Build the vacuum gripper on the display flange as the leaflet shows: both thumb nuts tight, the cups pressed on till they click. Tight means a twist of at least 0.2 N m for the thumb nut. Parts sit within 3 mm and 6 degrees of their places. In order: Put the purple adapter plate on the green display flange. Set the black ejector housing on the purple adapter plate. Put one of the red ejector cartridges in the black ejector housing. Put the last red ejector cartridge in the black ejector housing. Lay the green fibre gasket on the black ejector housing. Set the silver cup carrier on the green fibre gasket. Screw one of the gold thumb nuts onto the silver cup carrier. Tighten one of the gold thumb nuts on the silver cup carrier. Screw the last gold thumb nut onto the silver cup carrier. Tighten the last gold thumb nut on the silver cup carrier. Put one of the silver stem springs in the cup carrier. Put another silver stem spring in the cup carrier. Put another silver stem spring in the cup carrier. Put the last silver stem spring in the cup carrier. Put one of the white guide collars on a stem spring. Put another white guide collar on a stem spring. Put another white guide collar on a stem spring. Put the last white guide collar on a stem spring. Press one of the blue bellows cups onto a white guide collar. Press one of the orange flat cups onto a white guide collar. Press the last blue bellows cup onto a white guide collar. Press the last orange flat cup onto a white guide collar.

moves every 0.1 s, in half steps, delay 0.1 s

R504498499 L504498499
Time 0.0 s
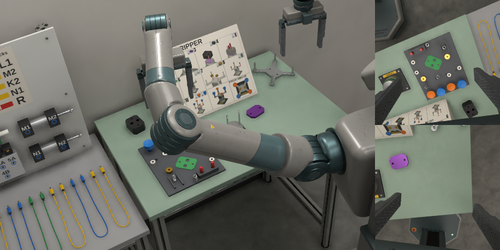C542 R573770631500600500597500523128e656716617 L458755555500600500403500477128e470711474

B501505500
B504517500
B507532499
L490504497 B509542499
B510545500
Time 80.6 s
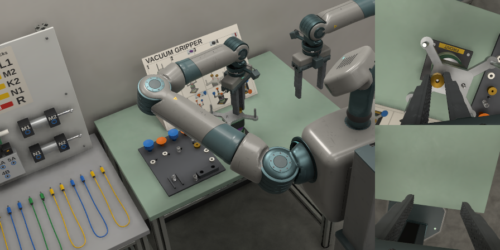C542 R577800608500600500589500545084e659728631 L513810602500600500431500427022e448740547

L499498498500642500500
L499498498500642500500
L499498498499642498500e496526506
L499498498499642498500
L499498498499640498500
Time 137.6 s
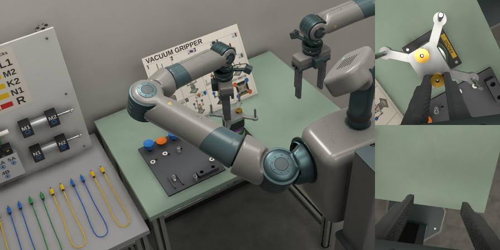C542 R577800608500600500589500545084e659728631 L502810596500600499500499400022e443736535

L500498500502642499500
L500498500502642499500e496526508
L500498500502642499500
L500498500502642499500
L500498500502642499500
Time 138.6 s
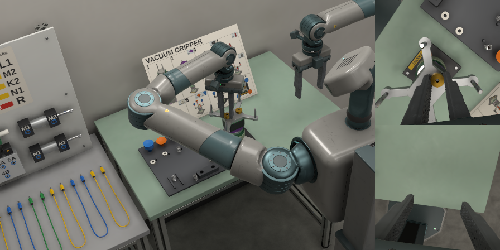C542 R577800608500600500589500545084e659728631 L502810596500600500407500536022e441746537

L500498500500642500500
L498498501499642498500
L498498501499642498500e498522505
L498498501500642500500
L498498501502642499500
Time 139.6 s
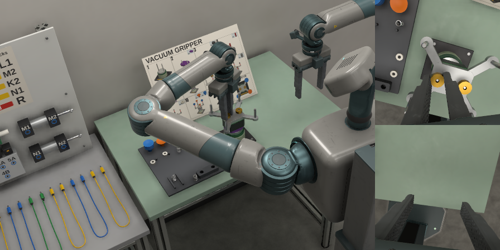C542 R577800608500600500589500545084e659728631 L502811596500600499569501572022e440754539

L499496503502642499500
L499496503502642499500
L499496503502642499500e499518504
L499496503502620499500
L501496502502578499500
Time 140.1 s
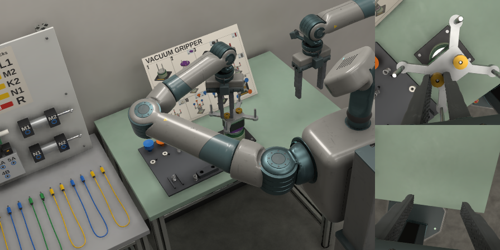C542 R577800608500600500589500545084e659728631 L502811596500600499598500483022e440758541

hold
hold
hold
hold
L501496502502500499510
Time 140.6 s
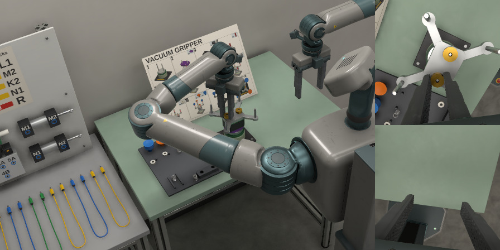C542 R577800608500600500589500545084e659728631 L502811596499600499587500451022e440759541

hold
hold
hold
L501498497500492500500
L501498497500456500500
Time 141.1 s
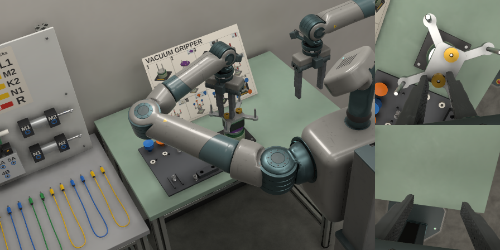C542 R577800608500600500589500545084e659728631 L502810596500600500587500450032e440759541

L501498497500414500500
L502498499500380500500e498484494
L502498499500366500500
L502498499500360500500
L502498499500360500500
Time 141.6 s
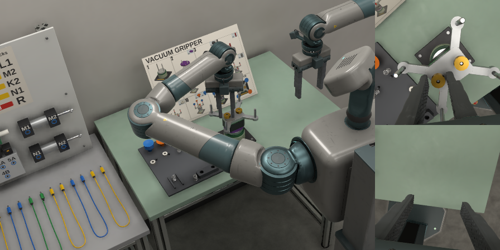C542 R577800608500600500589500545084e659728631 L502810596500600500600500503032e440757540

L501500497500358500500e504482499
L501498497500358500500
L501498497501358502500
L501498497500360500500e503480497
L501498497500360500500
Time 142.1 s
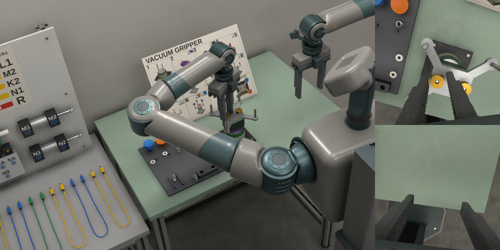C542 R577800608500600500589500545084e659728631 L502810596500600500553500585032e440753539

L502498499500358500500
L501498497500358500500
L502498499498358501500e504480501
L501498497500360500500
L502498499500360500500
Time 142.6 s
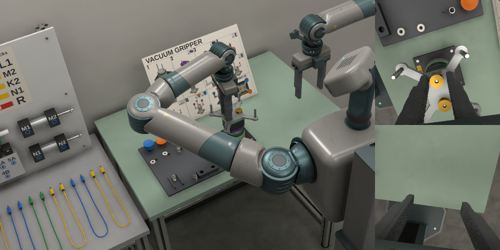C542 R577800608500600500589500545084e659728631 L502810596500600500459500591032e440750538

L501496497500358500500e506478498
L501498497500358500500
L501498497498358501500
L501498497498360501500e506476500
L502498499500360500500
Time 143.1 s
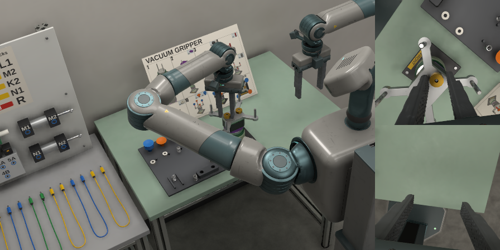C542 R577800608500600500589500545084e659728631 L502810596500600500401500516032e441745537

L502498499500358500500
L501498497500358500500
L502498499500358500500e508476497
L502498499500360500500
L502498499500360500500
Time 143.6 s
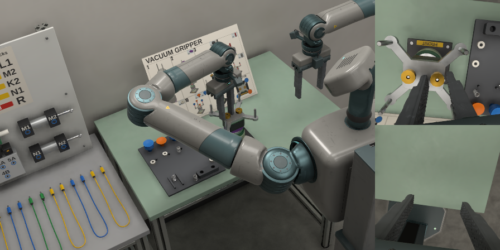C542 R577800608500600500589500545084e659728631 L502811596500600500432500427032e442741536

L501496497500358500500
L501498497500366500500e508476497
L501498497500402500500
hold
L501498497500478500500
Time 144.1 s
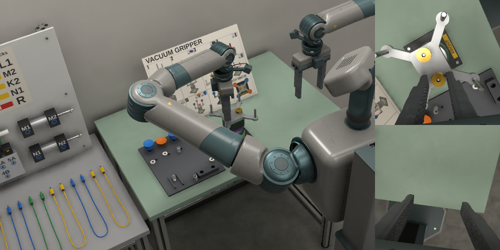C542 R577800608500600500589500545084e659728631 L502811596500600500518500402032e443735535

hold
hold
L502498499501500502468
hold
hold
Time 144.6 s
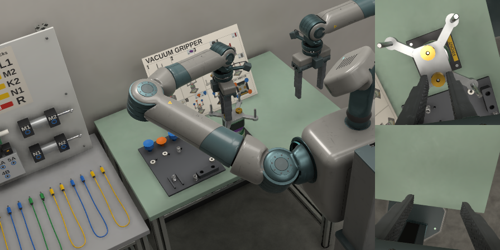C542 R577800608500600500589500545084e659728631 L502811596501600499527499404023e443735535

hold
L503498501500508500500
L503498501502546499500
L503498501502588499500
L503498501502624499500e494524506
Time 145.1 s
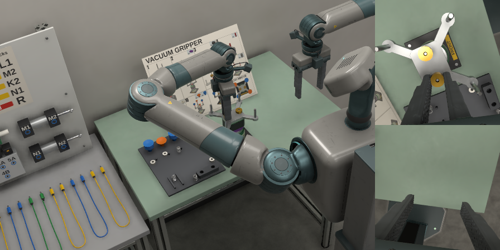C542 R577800608500600500589500545084e659728631 L502811596500600499516499401022e443735535

L503498501502640499500
L503498501502644499500
L502498499502646499500
L502498499499646498500e494528506
L502498499499646498500
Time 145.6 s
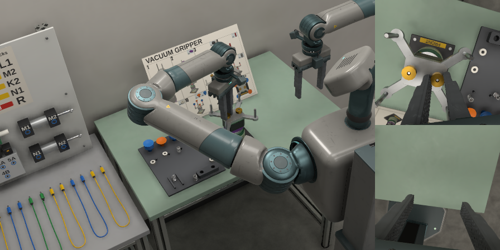C542 R577800608500600500589500545084e659728631 L502811596500600500429500430022e442740536

L502498499499644498500
L502496499502644499500e496526506
L500496500502644499500
L500496500502646499500e498520505
L499496498500646500500
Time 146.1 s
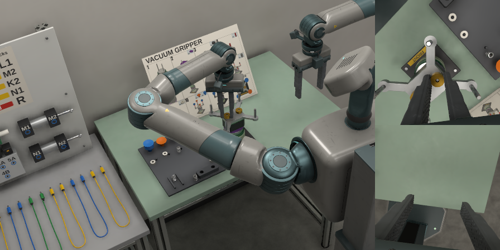C542 R577800608500600500589500545084e659728631 L502811596500600500403500523022e441745537

L499496498500646500500
L499496498500644500500
L497496499500644500500e498520505
L498496501500644500500
L498496501500644500500
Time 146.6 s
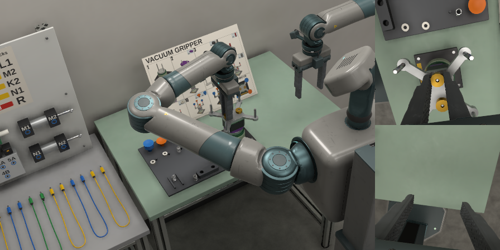C542 R577800608500600500589500545084e659728631 L502811596500600500467500594022e441750538

L498496501500644500500e501520508
L498496501500644500500
L498496501500646500500
L498496501502646499500e499518504
L498496501502646499500
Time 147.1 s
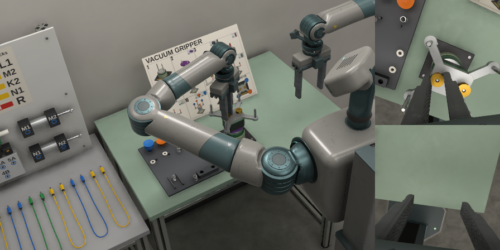C542 R577800608500600500589500545084e659728631 L502811596500600499562501579022e440754539

L499496503502638499500
L499496503502602499500
L500496500500560500500
hold
hold
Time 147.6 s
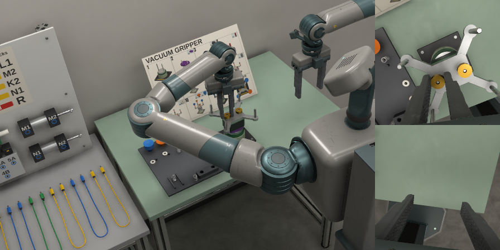C542 R577800608500600500589500545084e659728631 L502811596500600500598500518024e440757540

hold
hold
L501496496500500500510
L501496496500500500509
hold
hold
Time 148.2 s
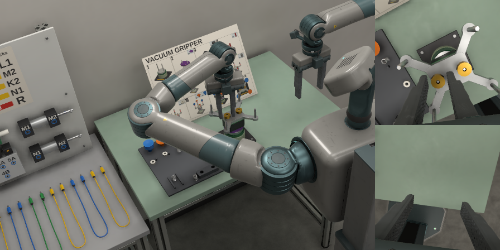C542 R577800608500600500589500545084e659728631 L502810596500600500599500516033e440757540

L501484497
L499458496
L480446479
L452458453500502500500e473482440
L424488427500504500491
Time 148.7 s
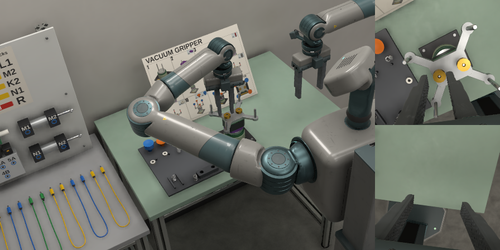C542 R577800608500600500589500545084e659728631 L500805595500600500599500516033e440755539

L405520410
L399542404500504500500
L397554404
L399556404498504501500
L399556404499504503500
